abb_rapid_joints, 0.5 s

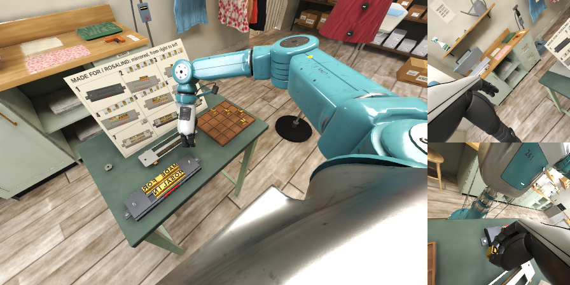R joints 90 41 -100 80 122 -79 -100, 454 -207 68, 4 -5 -100, -68 73 -7, 10, tips 14 34 124, 25 61 126, 6 57 124. L joints 104 56 -51 94 75 -105 30, 504 353 420, 0 0 -100, -100 0 0, 96, tips 15 12 123, 21 -106 124, 4 -106 125. Torso joints 330. Base. Head -38 52. Camera 119 -46 519, 49 -38 -79, -61 -79 0
T_ROB_R: MoveAbsJ [90.4,40.7,-100.1,80.5,121.6,-79.4,-99.9], vmax, fine, tool0;
T_ROB_R: g_MoveTo 9.5;
T_ROB_R: Set_thumb [14.1,34.4,124.0];
T_ROB_R: Set_index [24.6,60.8,125.6];
T_ROB_R: Set_middle [5.9,57.1,124.3];
T_ROB_L: MoveAbsJ [104.2,56.3,-50.6,93.8,74.8,-105.1,30.1], vmax, fine, tool0;
T_ROB_L: g_MoveTo 96.0;
T_ROB_L: Set_thumb [15.2,12.0,123.1];
T_ROB_L: Set_index [21.2,-105.7,124.2];
T_ROB_L: Set_middle [4.1,-106.2,125.3];
Set_torso [330.4];
Set_base [0.0,0.0,0.0];
Set_head [-37.8,51.9];

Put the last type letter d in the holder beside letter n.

T_ROB_R: MoveAbsJ [91.0,23.4,-101.2,85.1,117.4,-82.9,-104.9], vmax, fine, tool0;
T_ROB_R: g_MoveTo 0.0;
T_ROB_R: Set_thumb [17.0,42.3,121.7];
T_ROB_R: Set_index [22.4,53.4,123.7];
T_ROB_R: Set_middle [5.9,56.2,124.0];
T_ROB_L: MoveAbsJ [103.9,56.4,-50.6,94.1,74.8,-104.9,30.1], vmax, fine, tool0;
Set_torso [331.6];
Set_head [-37.7,51.9];
